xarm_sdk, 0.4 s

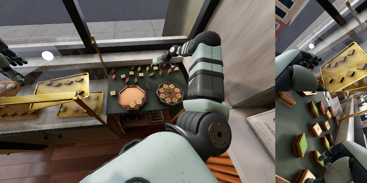R 545 -448 45, 22 -13 -97, 49 87 -1, 28, tips 12 11 104, 12 67 105, 6 36 62, -9 34 55. L 471 165 393, 0 0 -100, -100 0 0, 81, tips 13 10 103, 18 -89 104, 3 -89 105, -11 -90 102. Base. Head -30 58. Camera 114 -36 616, 46 -26 -85, -50 -87 0
right.set_servo_cartesian([544.9, -448.4, 44.5, -179.7, 14.7, 150.5])
right.set_gripper_position(296)
right.move_thumb(12.5, 11.1, 104.2)
right.move_index(12.4, 67.3, 105.4)
right.move_middle(5.5, 36.3, 62.2)
right.move_ring(-8.6, 33.8, 55.5)
left.set_servo_cartesian([471.0, 165.1, 392.9, 179.9, 0.1, -90.0])
left.set_gripper_position(850)
left.move_thumb(12.6, 10.3, 103.3)
left.move_index(17.8, -89.0, 104.3)
left.move_middle(3.3, -89.5, 105.3)
left.move_ring(-10.6, -90.1, 102.1)
base.move(0.0, 0.0, 0.0)
head.move(-29.9, 58.1)

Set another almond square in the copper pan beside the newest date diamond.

right.set_servo_cartesian([564.5, -474.1, 36.3, -179.7, 22.2, 158.8])
right.move_thumb(12.6, 10.9, 104.2)
right.move_index(12.5, 67.5, 105.4)
right.move_middle(5.5, 36.2, 61.9)
right.move_ring(-8.6, 33.8, 55.3)
left.set_servo_cartesian([470.9, 165.2, 392.9, 179.9, 0.1, -90.0])
base.move(0.1, 0.1, 0.0)
